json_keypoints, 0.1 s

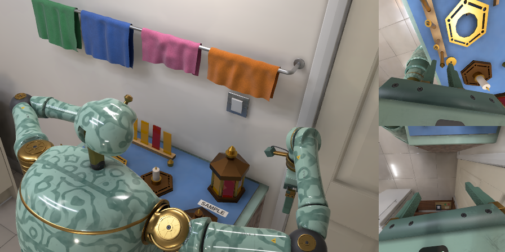R 410 -434 273, 0 -1 -100, 98 20 0, 110. L 317 230 133, 0 1 -100, 87 -50 0, 28. Base. Camera -446 -561 1119, 70 39 -60, 52 -86 4
{"right": {"points": [410.2, -433.2, 393.4, 346.6, -447.1, 273.5, 473.9, -421.1, 273.3]}, "left": {"points": [316.6, 229.3, 252.6, 337.7, 218.1, 132.7, 296.5, 241.9, 132.6]}, "base": [0.0, 0.0, 0.000]}

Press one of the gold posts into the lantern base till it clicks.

{"right": {"points": [410.3, -433.3, 393.3, 346.7, -447.2, 273.4, 474.0, -421.2, 273.2]}, "left": {"points": [316.6, 228.9, 221.7, 338.0, 217.6, 101.7, 296.8, 241.4, 101.6]}, "base": [0.1, 0.0, 0.000]}
